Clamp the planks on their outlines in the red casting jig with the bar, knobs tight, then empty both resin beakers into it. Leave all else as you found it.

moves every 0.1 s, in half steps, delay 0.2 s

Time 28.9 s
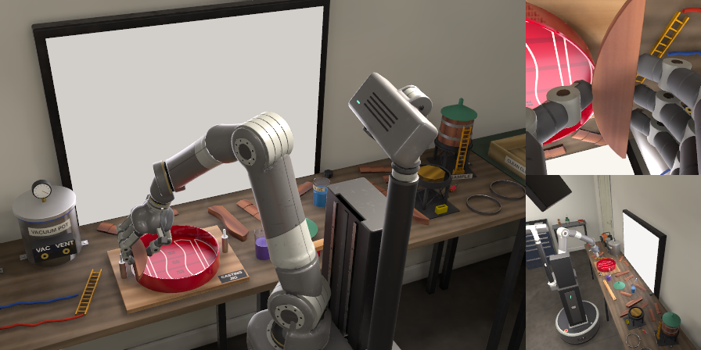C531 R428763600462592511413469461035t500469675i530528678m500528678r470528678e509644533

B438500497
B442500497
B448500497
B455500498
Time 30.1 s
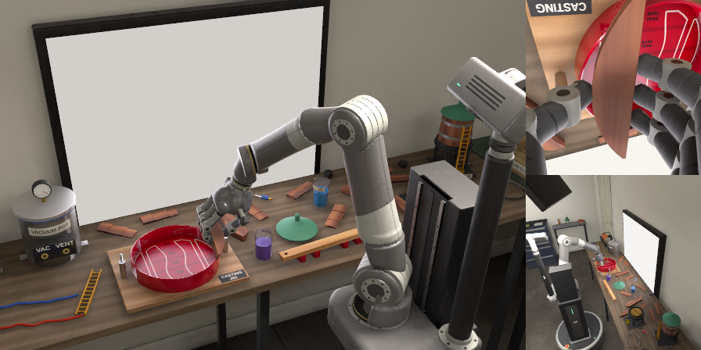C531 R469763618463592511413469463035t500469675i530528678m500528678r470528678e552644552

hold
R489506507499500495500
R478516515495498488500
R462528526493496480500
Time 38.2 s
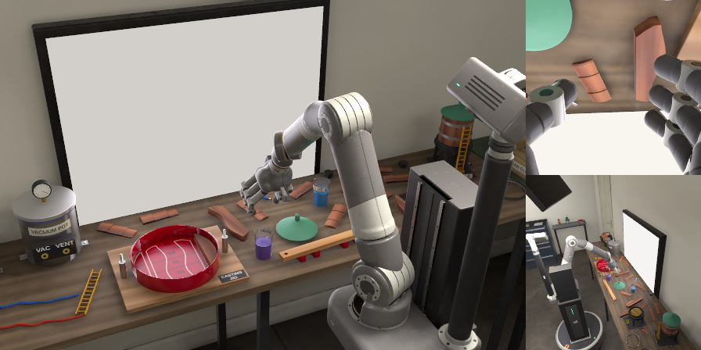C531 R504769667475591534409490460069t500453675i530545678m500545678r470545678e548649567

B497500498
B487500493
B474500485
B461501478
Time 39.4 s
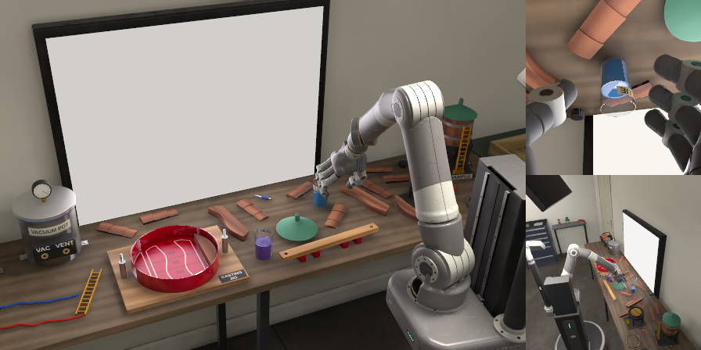C531 R573769694482591538403490477069t500453675i530545678m500545678r470545678e599649588

R495500497 B483500490
B492500500
B489500507
B477500514
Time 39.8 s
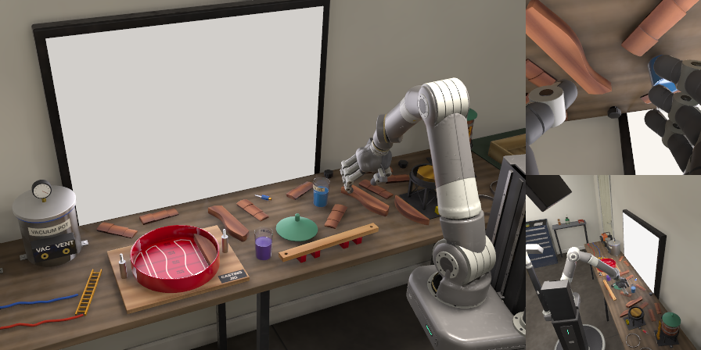C531 R586769697483591539403490480069t500453675i530545678m500545678r470545678e609649590

R506500501 B463500522
B452499529
R498500499 B445498534
B441498535
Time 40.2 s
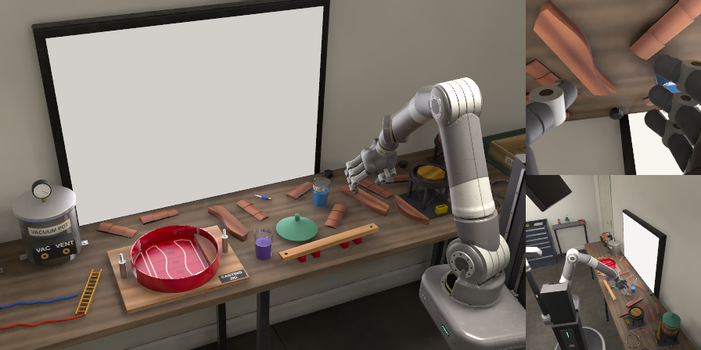C531 R592769696481591538404491474069t500453675i530545678m500545678r470545678e621649591

B439498535
B440498534
B445498532
B453499527
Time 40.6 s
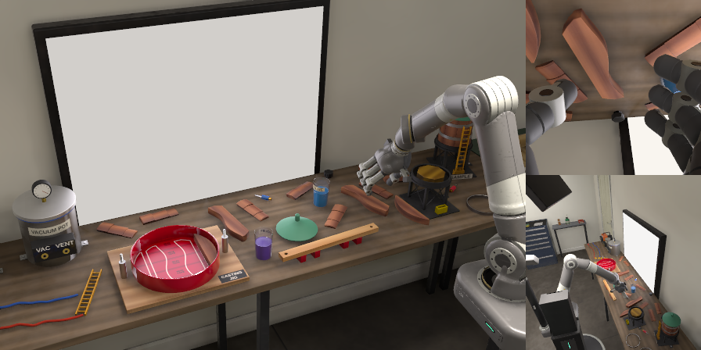C531 R603769696477591536407491464069t500453675i530545678m500545678r470545678e644649594

B463499521
B475500514
R498500499 B489500506
hold
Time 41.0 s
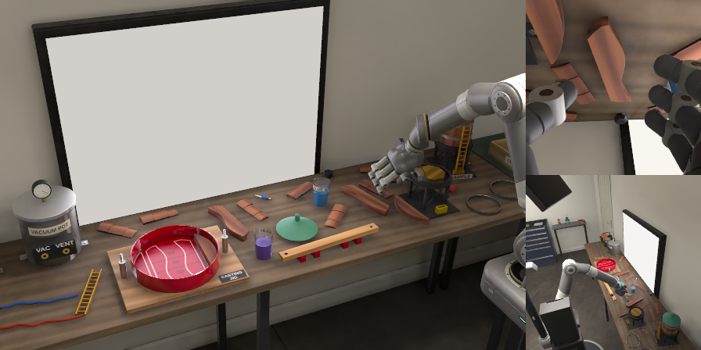C531 R611769696474591534410490458069t500453675i530545678m500545678r470545678e658649598

hold
R500500500
hold
hold
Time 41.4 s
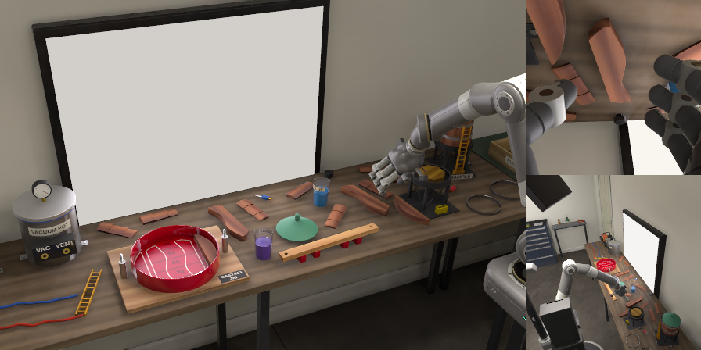C531 R611769696474591534410491457069t500453675i530545678m500545678r470545678e658649598

hold
R495508509497500498500t500505500i500495500m500495500r500495500
R488518521491500495500
R478530534484500491500r500495500
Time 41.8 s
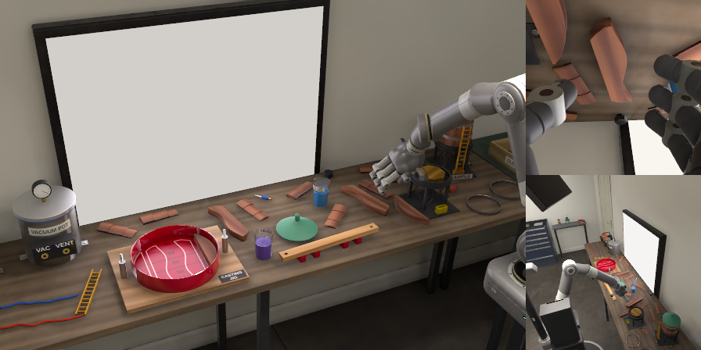C531 R611770697475591533410491458068t500453676i530545678m500545678r470545678e657650599

R470538543480500486500t500503500i500499500m500498500r500498500
R465546552477500484500i500499500m500499500r500498500
R462552557474500485500t500504500i500497500m500497500r500497500
R465554556474500485500t500501500i500499500m500499500r500499500
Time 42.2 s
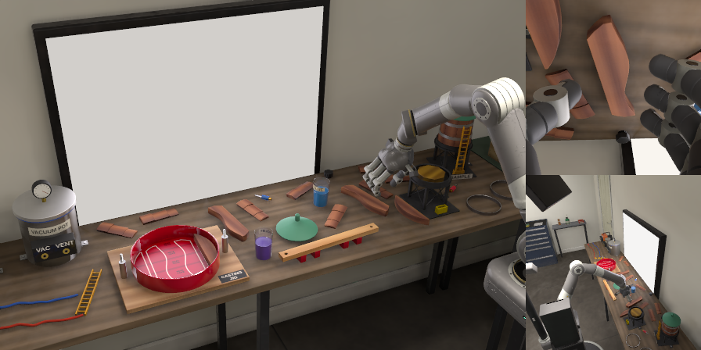C531 R605778706484597519409493459060t500457676i530541678m500541678r470541678e644661612

R468552551476500486500
R473548538483500490500t500499500
R482546527488500493500
R490540513
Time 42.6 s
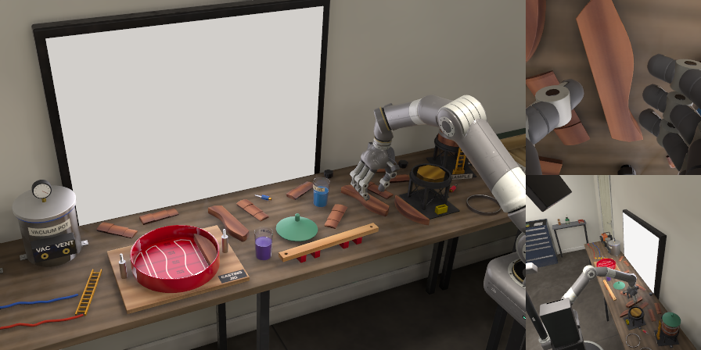C531 R598790716495600501409495460057t500459676i530540678m500539678r470539678e633681630

R494534506
R499524502500500500500
R502516501
R500508500
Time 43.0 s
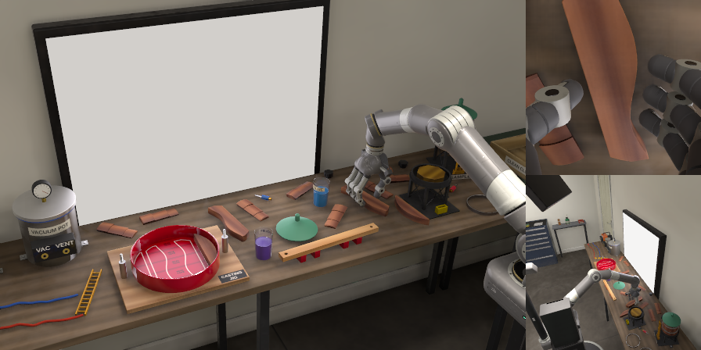C531 R597797718497600498408496460058t500458676i530540678m500539678r470540678e631689634

hold
hold
Rt500504500i500496500m500496500r500496500
Rt500512500i500488500m500488500r500488500
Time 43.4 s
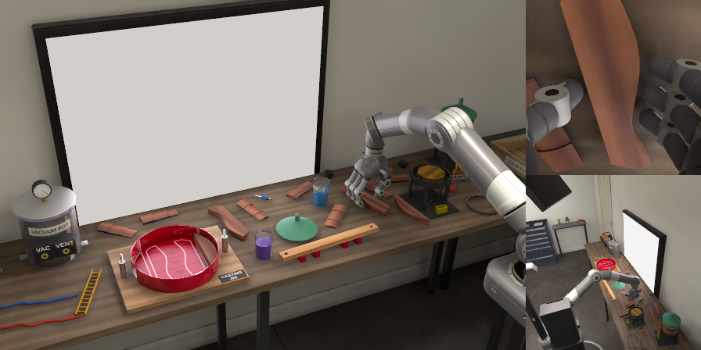C531 R597799718496600498409496460058t500458676i530540678m500539678r470540678e631689635

Ri500488500m500488500r500488500
Rt500501500i500499500m500499500r500499500
Rt500504499i500498499m500498499r500498499
Rt500509498i500497499m500497499r500496499
Rt500515496i500492498m500492498r500492498
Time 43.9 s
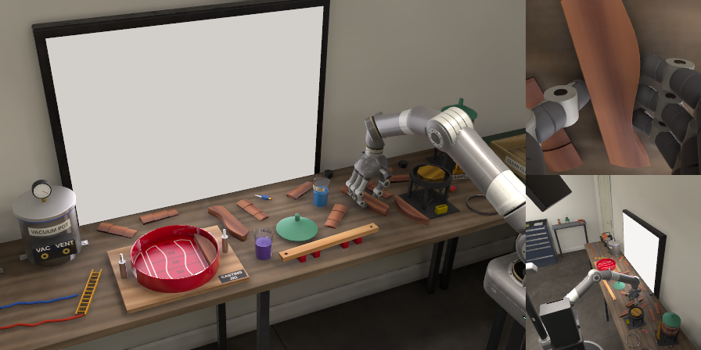C531 R597798718496600498409496460043t500465676i530532678m500532678r470532678e631689635

hold
Ri500492498m500492498r500493498
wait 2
R500490500
R500478500
R500460500
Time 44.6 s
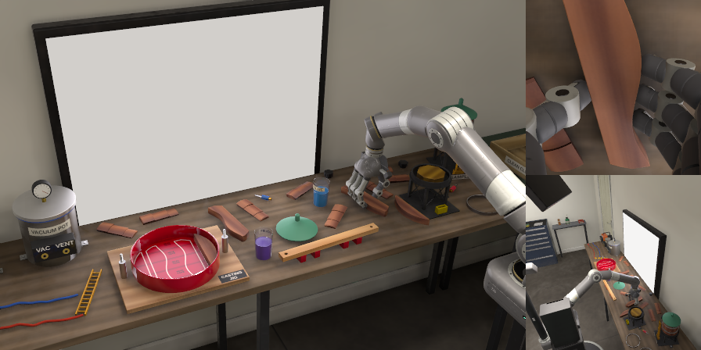C531 R597798718496600498408496460038t500468675i530530678m500530678r470530678e631689634

R501448498502500501500
R498438487503500502500
R493434473507502504500
R484440452511504509500
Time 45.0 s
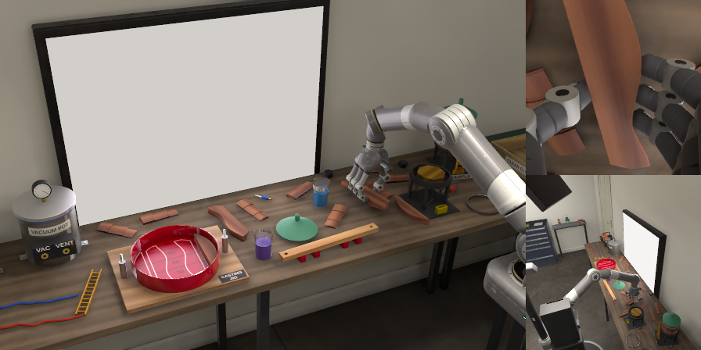C531 R597787717496600499409496460038t500468675i530530678m500530678r470530678e633683631

R478452430515506513500
R470464411518508517500e522416402
R468474400521510519500
R468478396520510521500
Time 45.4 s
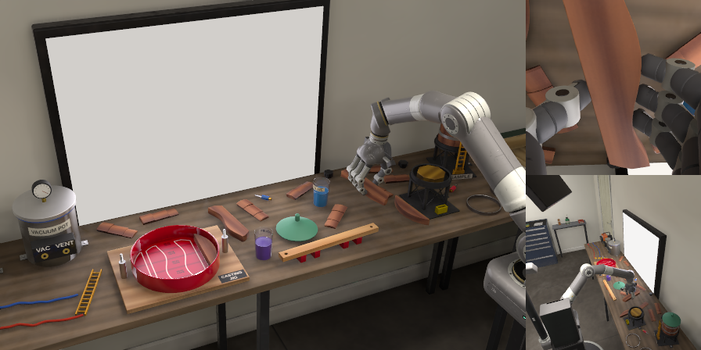C531 R592777703486598511407491463038t500468675i530530678m500530678r470530678e637665614

R470478397516508521500
R469478399509506521500
R467480398501506519500
R466480399494506515500
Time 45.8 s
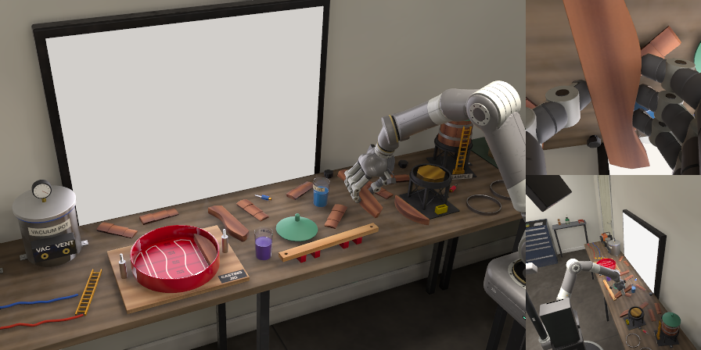C531 R585772683473593524407482467038t500468675i530530678m500530678r470530678e648652594

R465478401487506511500
R465478401482506508500
R466478404481504505500
R469478410482504503500
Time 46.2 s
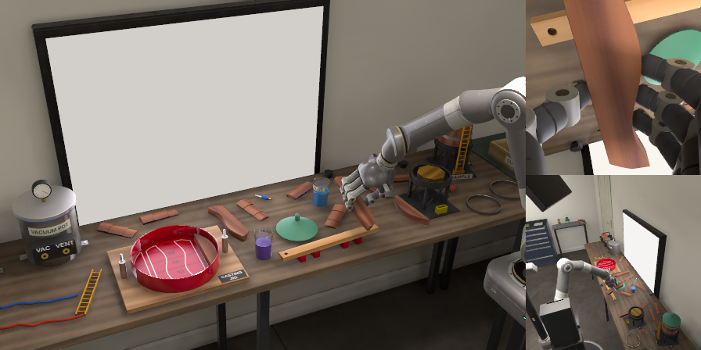C531 R577767661464591521408470474038t500468675i530530678m500530678r470530678e655647585

R473482419484504504500
R478486439486502504500
R485490459492502502500
R491494479
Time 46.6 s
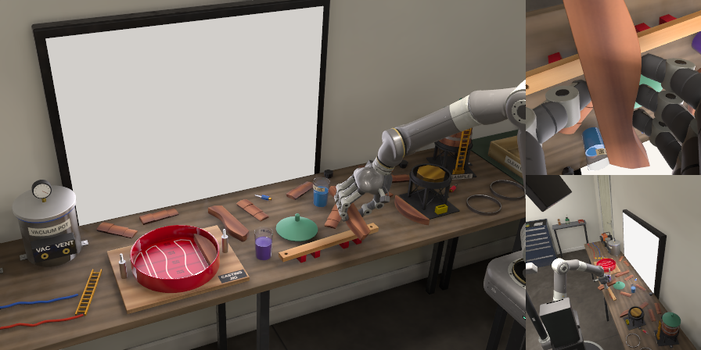C531 R570763641462592510409464481038t500468675i530530678m500530678r470530678e659645580

hold
R500500500498498499500
hold
R501500503500500500500
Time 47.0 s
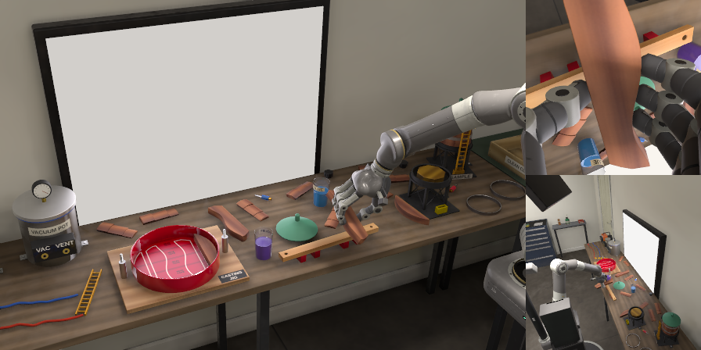C531 R569762638461592509409463482038t500468675i530530678m500530678r470530678e660645580

hold
B501500500
B507500495
B519500485
